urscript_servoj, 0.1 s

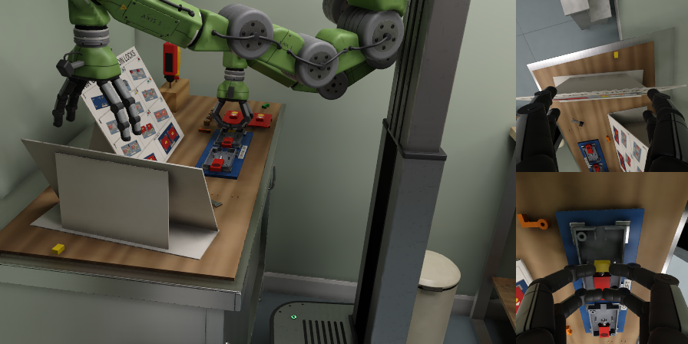R joints -11 -44 87 74 128 150 -41, 396 -100 51, 2 15 -99, -99 11 0, 16, tips 18 -15 131, 18 17 131, -18 7 128, -18 -6 128. L joints 28 70 31 13 119 149 -110, 623 485 260, 0 0 -100, 94 -35 0, 126, tips 18 74 147, 18 -74 147, -18 -74 147, -18 74 147. Torso joints 730. Base. Camera 336 1463 621, -2 -91 -41, -100 -1 6
servoj([-0.1856, -0.7641, 1.5122, 1.2878, 2.2278, 2.6159, -0.7088]) # right
rq_move(223) # right
set_thumb([0.018, -0.015, 0.131]) # right
set_index([0.018, 0.017, 0.131]) # right
set_middle([-0.018, 0.007, 0.128]) # right
set_ring([-0.018, -0.006, 0.128]) # right
servoj([0.4859, 1.2231, 0.5348, 0.2215, 2.0694, 2.6075, -1.9166]) # left
rq_move(0) # left
set_thumb([0.018, 0.074, 0.147]) # left
set_index([0.018, -0.074, 0.147]) # left
set_middle([-0.018, -0.074, 0.147]) # left
set_ring([-0.018, 0.074, 0.147]) # left
set_torso([0.730])
set_base([0.000, 0.000, 0.0000])

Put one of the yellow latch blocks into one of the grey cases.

servoj([-0.1738, -0.7635, 1.5000, 1.3027, 2.2436, 2.6055, -0.7095]) # right
rq_move(254) # right
set_thumb([0.018, -0.010, 0.128]) # right
set_index([0.018, 0.009, 0.127]) # right
set_middle([-0.018, 0.006, 0.128]) # right
set_ring([-0.018, -0.004, 0.128]) # right
set_base([0.000, 0.000, -0.0003])
